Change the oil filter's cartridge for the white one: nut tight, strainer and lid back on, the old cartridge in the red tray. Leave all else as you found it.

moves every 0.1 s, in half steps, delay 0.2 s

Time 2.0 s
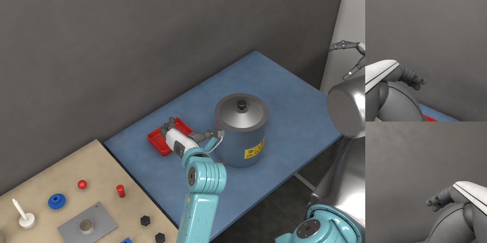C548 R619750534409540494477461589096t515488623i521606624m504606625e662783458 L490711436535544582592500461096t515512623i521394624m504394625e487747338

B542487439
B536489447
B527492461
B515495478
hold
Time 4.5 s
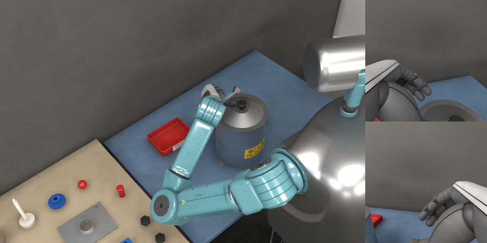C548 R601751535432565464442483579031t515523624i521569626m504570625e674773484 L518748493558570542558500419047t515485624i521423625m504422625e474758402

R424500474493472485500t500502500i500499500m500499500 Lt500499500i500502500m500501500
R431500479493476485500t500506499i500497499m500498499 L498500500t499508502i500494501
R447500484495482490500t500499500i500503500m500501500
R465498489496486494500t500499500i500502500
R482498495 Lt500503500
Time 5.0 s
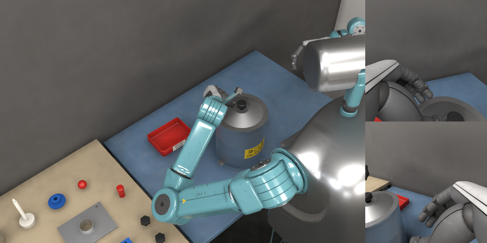C548 R582751528454571446422498563024t515527624i521566625m504567625e669764502 L519749494558571540557500418035t515477624i521428625m504426625e474758403

hold
R498500500
hold
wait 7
L512508501
L522516504
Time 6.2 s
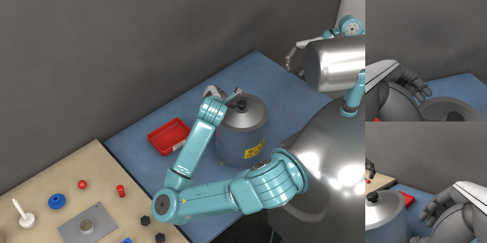C548 R579751527458571443419500559027t515526624i521568625m504568625e665763507 L519749494558571541557500418042t515482624i521425625m504425625e474758403

L531526508
L537534513
L537536517
L531534518
L523528516
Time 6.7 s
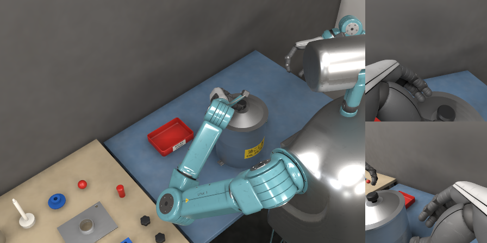C548 R579751527458571443419500559027t515526624i521568625m504568625e665763507 L525754495558571540557500418042t515482624i521425625m504425625e478762405

L517522511
L510512507
hold
L500500500
hold
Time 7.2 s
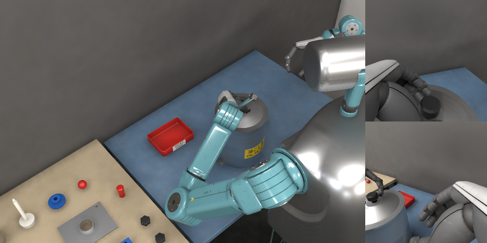C548 R579751527458571443419500559027t515526624i521568625m504568625e665763507 L531761499558571541557500418042t515482624i521425625m504425625e483767407

hold
Lt500495500i500505500m500504500
hold
Lt500495500i500505500m500504500
Lt500496500i500505500m500504500
Lt500496500i500505500m500504500
Lt500496500i501500500m500504500
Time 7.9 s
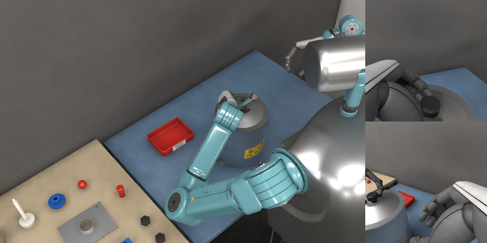C548 R579751527458571443419500559027t515526624i521568625m504568625e665763507 L531761499558571541557500418033t515477624i521429625m504429625e483767407

Lt500496500i500499500m500504500
Lt500501500m500504500
Lt500496499i500504499m500501500
Lt501486496i500511497m500504498
Lt502475492i499516495m500506497
Lt503474491i499516495m500508497
R494500496504498498500 L500492500t502482495i499511497m500505498
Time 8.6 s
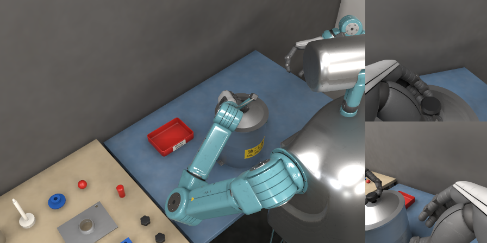C548 R579751527458571443419500559027t515526624i521568625m504568625e665763507 L531761499558571540557500418025t515474624i521433625m504434625e483767407

R483502489508494497500 L500480500t502484496
R465502479514490495500 L492460505t502482495i500512497
R450504470521488491500 L481440513500496500500t502483495i500511497
R438504463527484490500e446494530 L458444525500488500500t502480494i499513497
R433504459529482488500e431494533 L431466539500480500500t503478493i499514496m501507498
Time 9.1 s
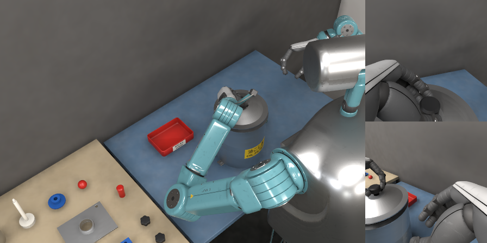C548 R574752524463576447416498555027t515526624i521568625m504568625e662762509 L530756500558571541558500418024t515473624i521433625m504434625e482765410

R429504457531482488500 L412486550500476500500t503476492i499516496
R427504457531480488500 L408494556502474500500i499516495
R429506457531480488500 L408496556502472500500m500508497e493482514
R429506457531480488500 L408496556500472500500t504476492
R429506457531480488500 L407504545500470500500
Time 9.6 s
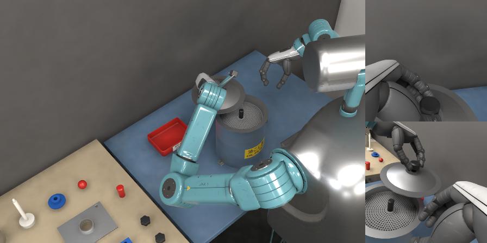C548 R556754514481592465408495539027t515526624i521568625m504568625e645760517 L510749512549571551572500431024t514472624i521433625m504434625e479759416

R429508457531482488500 L410514532502468500500
R433508457529482490500 L422532502502464502500
R437506459527482492500 L442550466500464502500
R448504466523486492500 L465562435500466500500
R462504473517490493500 L484564419500470500500e505540424
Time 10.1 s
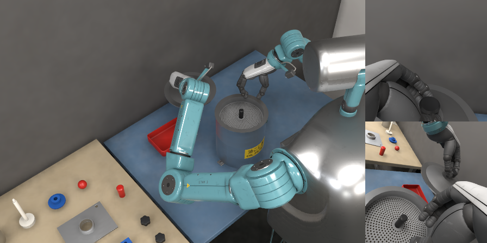C548 R538756504496599489402498521027t515526624i521568625m504568625e621754521 L487754520532571563589500454024t514472624i521433625m504434625e479757418

R477502484510494497500 L496566414500472500500e510538418
L500566412500472500500e516534417
L500566412500474500500e520532415
L500566412500474500500e522526415
L500568412498474500500e524520418
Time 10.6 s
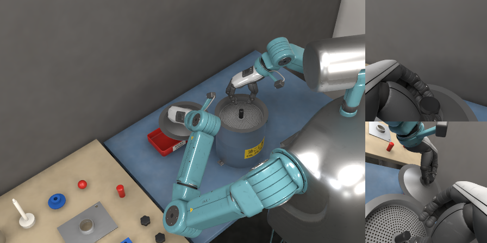C548 R531757500500600500401500515027t515526624i521568625m504568625e610750520 L482771498514570570598500480024t514472624i521433625m504434625e481768398

L500568412498474500500e526514418
L500574418500476500500e530512422
L499580428500480500500e531508428
L500586446498484500500e530508446
L500584470e526508468
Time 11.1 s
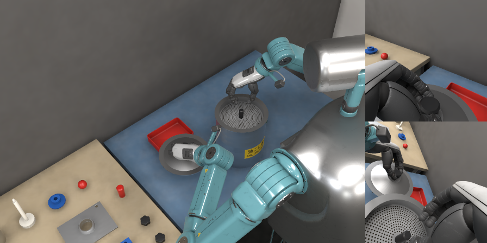C548 R531757500500600500401500515027t515526624i521568625m504568625e610750520 L481790476498570571600500503024t514472624i521433625m504434625e488773376

L501572488500496500500e521508483
L500550496
L500532498
L500522498
L500516500
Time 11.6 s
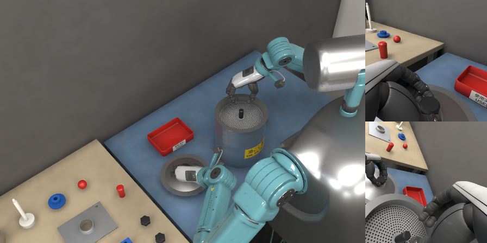C548 R531757500500600500401500515027t515526624i521568625m504568625e610750520 L481808470494570571600500509023t514472624i521433625m504434625e494775367

L500512500
hold
hold
hold
hold
R500516498
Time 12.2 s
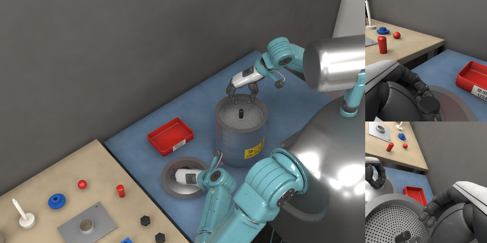C548 R531757500500600500401500515027t515526624i521568625m504568625e610750520 L481811470494570571600500509023t515472624i521433625m504434625e495775367

R500532498
R500546500
R500550502
R500546500
R500536500
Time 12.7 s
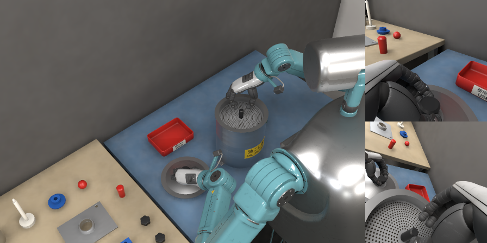C548 R531764499500600500401500515027t515526624i521568625m504568625e612753519 L481811470494570571600500509023t515472624i521433625m504434625e495775367

R500520500
hold
R500500500
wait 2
Rt500504500i500496500m500496500
hold
Rt500504500i500496500m500496500
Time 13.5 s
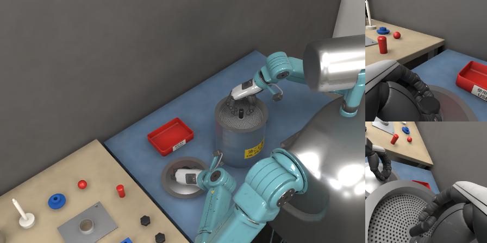C548 R531770499500600500401500515027t515526624i521568625m504568625e615757517 L481811470494570571600500509023t515472624i521433625m504434625e495775367

Rt500504500i500496500m500496500
Ri500496500m500496500
Rt500503500i500495500m500496500
Rt500503500i500495500m500496500
Rt500503500i500501500m500496500
Rt500501500m500496500
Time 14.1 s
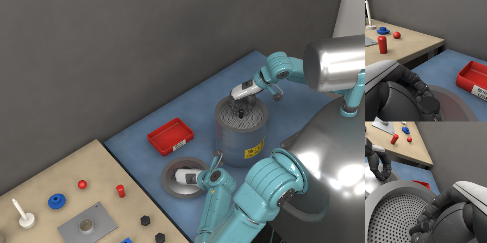C548 R531770499500600500401500515014t515532624i521561626m504560625e615757517 L481811470494570571600500509023t515472624i521433625m504434625e495775367

Rt500499500m500496500
Rm500495500
Rt500502500i500498500m500501500
Rt500506499i500496499m500500499
Ri500495499m500500499
Rt500507498m500498499
R500498500t500507498i500495498
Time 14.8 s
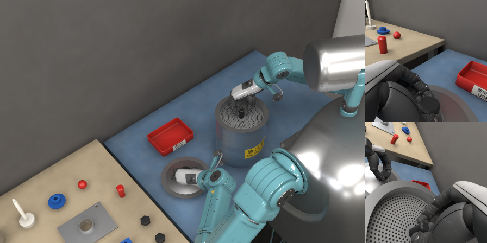C548 R531770500500600500401500515010t515534624i521561625m504556625e615757517 L481811470494570571600500509023t515472624i521433625m504434625e495775367

R500490500t501508497m500498499
R500480500t501508497i499494498m500497499
R500466500t501509497
R500450500t501510497i499492498
R511442509500502500500t501511497m500497499
R534442527500506500500i500491497
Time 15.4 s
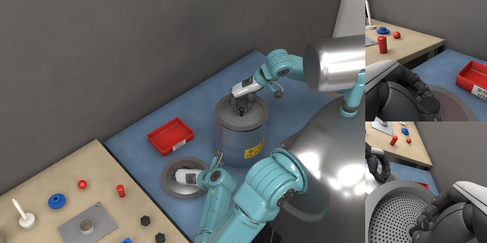C548 R532767500500600500401500515008t515535624i521560625m504555625e614755518 L481811470494570571600500509023t515472624i521433625m504434625e495775367

R559456548500510500500t501511497
R578476562500514500500 L502500500
R587496568500518498500
R591506571500520498500
R589516571500520500500
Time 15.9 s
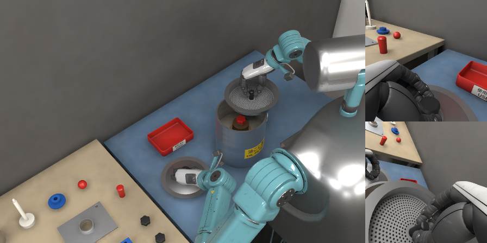C548 R542755508499600500402500521007t515535624i522560625m504555625e621750523 L481811470494570571600500509023t515472624i521433625m504434625e495775367

R585530568500518500500
R581544566500518500500
R578554562500518498500
R574562559500518498500
R570568557500518500500
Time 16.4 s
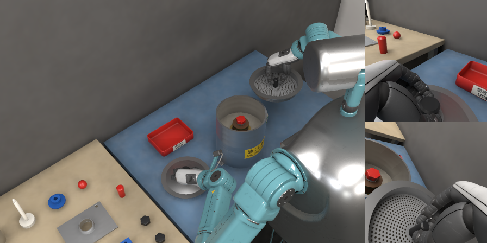C548 R566761526499600500407500538007t515535624i522560625m504555625e649752521 L481811470494570571600500509023t515472624i521433625m504434624e496775367

R570570555502518500500
R570572555502518500500
R568572555500520500500
R568572555500518498500
R564576553500516498500
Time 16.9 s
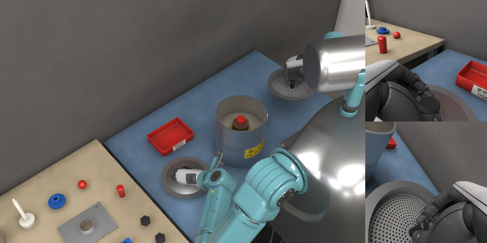C548 R585779541500600500415500553007t515535624i522560625m504555625e673751511 L481811470494570571600500509023t515472624i521433625m504434624e496775367

R557584546500516500500
R544588533502512500500
R527586520502506500500
R509572509
R502550502500502500500
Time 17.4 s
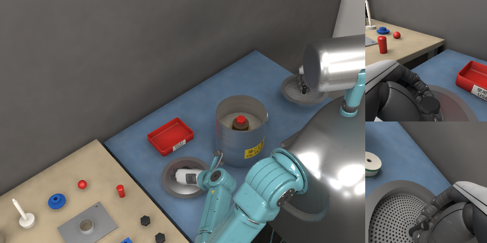C548 R601801554500600500423500564007t515535624i522560625m504555625e683750503 L481811470494570571600500509023t515472624i521433625m504434624e496775367

R500532498
R500522498
R500516500
R498510500
R498506500
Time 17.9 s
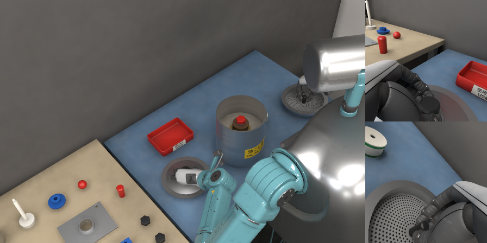C548 R602814555500600500424500565007t515535624i522560625m504555625e681755501 L481811470494570571600500509023t515472624i521433625m504434624e496776367

R500502500
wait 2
Rt500506498i499496498m500498499
R500500500t501500500i500499500m500499500
R500498500t500499500i500501500m500501500
R500496500t500498500i500502500m500502500
R500488500t500498500i500502500m500503500
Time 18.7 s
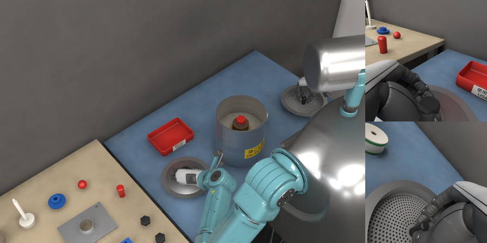C548 R602815555500600500424500565009t516534624i522561625m504555625e680756500 L481811470494570571600500509023t515472624i521433625m504434624e496776367

R500476500t500498500i500503500m500504500
R500462500t500492500i500508500m500512500
R498448500t500487500i500513500m500516500
R492428495i500510500m500514500
R485412487
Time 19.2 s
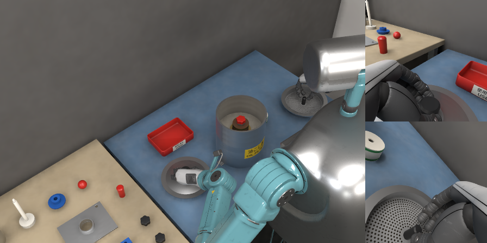C548 R602809555500600500424500565021t515529624i522567625m503563625e682754501 L481811470494570571600500509023t515472624i521433625m504434624e496776367

R466412471500504500500
R447422456500506500500i499500500
R432434445500506500500t500499500m501501500
R426442441498506500500
R422446440498506500500
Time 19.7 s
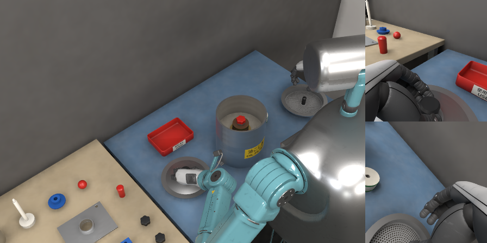C548 R593788548500600501426500568040t515519624i521575625m503574625e680750506 L481811470494570571600500509023t515472624i521433625m504434624e496776367

R422446438500506500500
R424446438500506500500
R424446438500506500500
R422448438500506500500
R422450436500506500500e379484531
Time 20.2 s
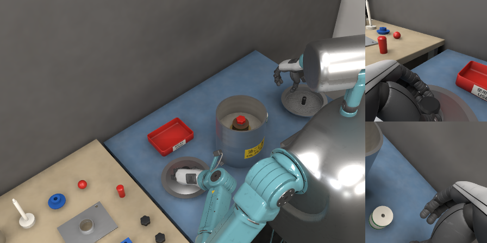C548 R573774532500600500430500572041t515519624i521575625m504575625e658759514 L481811470494571571600500509023t515472624i521433625m504434624e496776367

R421454434498506500500e389456538
R420460436498508500500e393438534
R417472434500508500500e396436523
R415484432500506500500e399436511
R415502432500506500500e406442499
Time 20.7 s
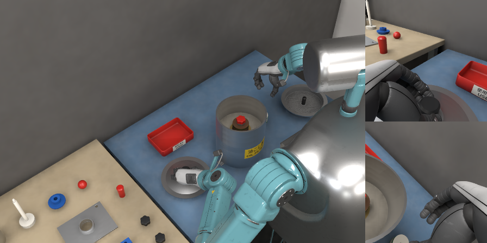C548 R552762515500600500435500576041t515519624i521575625m504575625e627752523 L481811470494571571600500509023t515472624i521433625m504434624e496776367

R420520436498506500500e416448492
R441550452498504502500e448462494
R466572471500502502500e480478501
R487570489
R496554498e508514499 Lt502476492i499517494m501507498
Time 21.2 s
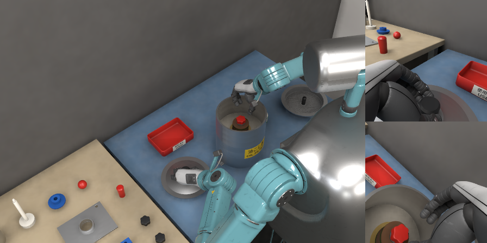C548 R532768500501600500439500579041t515519624i521575625m504575625e605738523 L481811470494570571600500509023t515472624i521433625m504434624e496776367

R500540498
R500526500498508500500
R502514500498546500500e465494483
R500506500500588500500e426464473
R498500498500610500500e406428465
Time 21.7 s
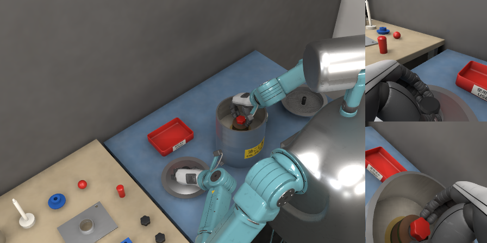C548 R532779499501600500444501583041t515519624i521575625m504575625e605740522 L481811470494571571600500509023t515472624i520433625m504434625e496776367

R498498500502616500500e409410459
R500496502502616500500e421410454
R502498502502608500500e437436453
R500498500500568500500
R500498498500526500500e489490489
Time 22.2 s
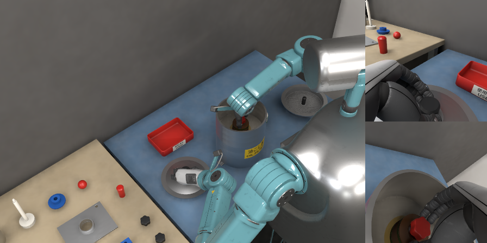C548 R531780499500600500539500592041t515519624i521575625m504575625e584723513 L481811470494570571600500509023t515472624i520433625m504434625e496776367

hold
R500500500
hold
R500504502498500500500
R498506504
hold
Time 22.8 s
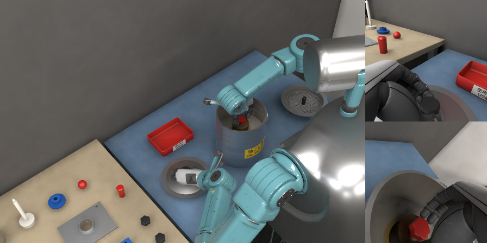C548 R531779499500600501557499582041t515519624i521575625m504575625e579719509 L481811470494570571600500509023t515472624i520433625m504434625e496776367

R498502502
hold
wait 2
Rt500505500i500495500m500496500
hold
Ri500495500m500496500
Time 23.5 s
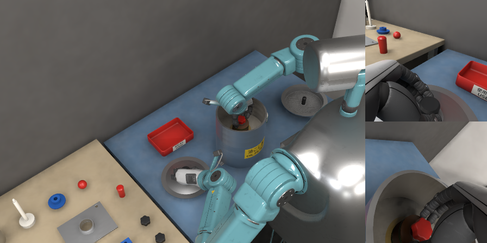C548 R531780500500600500557500582041t515519624i521575625m504575625e579719509 L481811470494570571600500509023t515472624i520433625m504434625e495776367

Rt500504500i500495500m500496500
Rt500503500i500495500m500496500
Rt500504500i500495500m500496500
Rt500499500i500501500m500496500
Ri500501500m500496501
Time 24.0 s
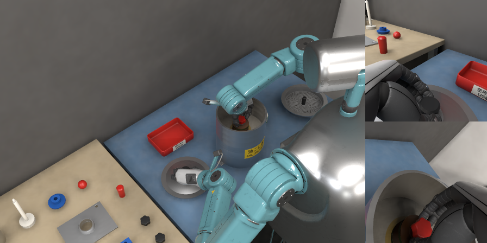C548 R531780500500600500557500582029t515524624i521568626m504569625e579719509 L481811470494570571600500509023t515472624i520433625m504434625e495776367

Rm500496501
Rt500508498i500493498m500499499
Rt501520495i500486496m500496497
Rt501519495
R500500500500492500500t502520495i499487497m500494498
R500500500500476500500t502523493i499484495m500493497
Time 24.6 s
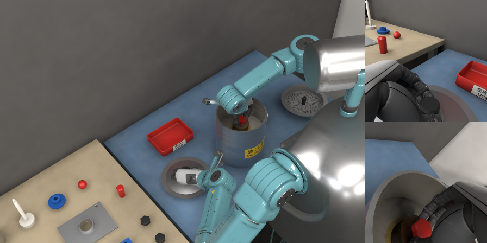C548 R531780500500600500557500582026t515525624i521566625m504566625e579719510 L481811470494570571600500509023t515472624i520433625m504434625e496776367

R500500500500466500500t502524492
R500500500498462500500i499483494e519504517
R500500500498460500500
R500500500500456500500
R500500500500446500500
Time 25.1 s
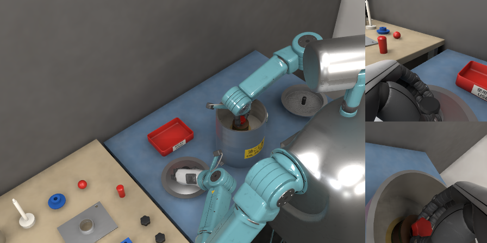C548 R531780500500600499538500592024t516527624i522566625m504565624e582719512 L481811470494570571600500509023t515472624i520433625m504434625e496776367

R500500500500436500500
R500500500500420500500
R500500502500404500500
R502500502498394500500e577470548
R502500502498392500500t502527491i499481494m501493498
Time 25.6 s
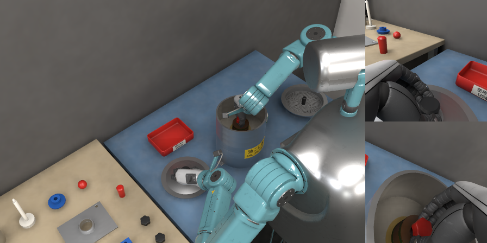C548 R531780500501600500485500599024t516527624i521566625m504565624e590716519 L481811470494570571600500509023t515472624i520433625m504434625e496775367

R500500500500390500500t502531488i499479492m501492497e585476538
R500500502500390500500t502534486i499477491m501490497
R502500502498398500500e563474519
R502500502498410500500
R500502502498420500500
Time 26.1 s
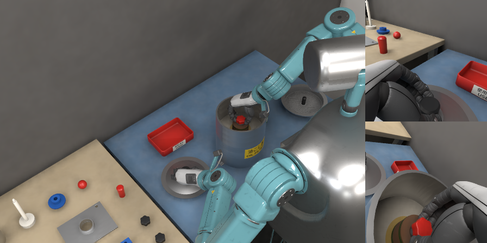C548 R531780499501600501409501542023t516527624i521566625m504565625e610709529 L481811470494570571600500509023t515472624i520433625m504434625e496775367

R500500502498430500500
R500500504500438500500
R498500504500442500500e502524504
R498500504500442500500e503566508
R498500504498432498500e500598506
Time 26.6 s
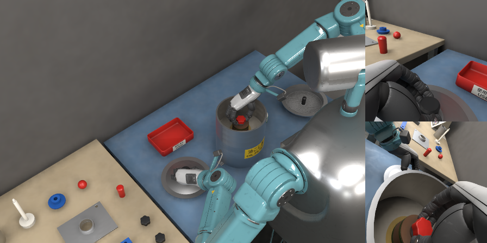C548 R531780499500600501404501472023t515528624i522566625m504565625e615702529 L481811470494570571600500509023t515472624i520433625m504434625e496775367

R498500502498418498500
R498500502498406500500
R498500502500398500500
R498500502500392498500
R498500502500390498500
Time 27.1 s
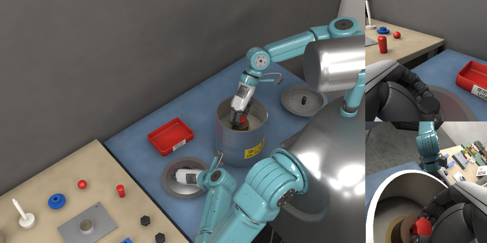C548 R531780500500600501443501418023t515527624i522566625m504565625e612721529 L481811470494571571600500509023t514472624i520433625m504434625e496776367

R498500502498388498500e396498438
R498500500500388498500
R498500500502390498500
R498500500502390498500
R498500500500390498500e438484435
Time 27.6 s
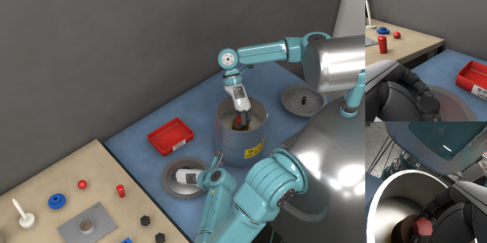C548 R531780500499600500538501407023t515528624i522566625m504565625e588723516 L481811470494570571600500509023t514472624i520433625m504434625e496776367

R498500498500390498500
R498498498502410498500
R500500498502450498500
hold
R500500498500498500500t503527490i498480493m500492497
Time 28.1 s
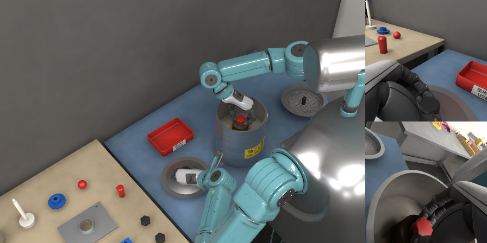C548 R531780500499600499597501476023t515528624i522566625m504565625e574720503 L481811470494570571600500509023t514472624i520433625m504434625e496776367

Rt503523492i498483494m500494497
Rt502519494i499486495m500495498
R500500498500504500500t501508499i500494499m500498500
R500500498500506500500t499500500i501500500m501500500
R500500500500508500500t500499500i500501500m500501500
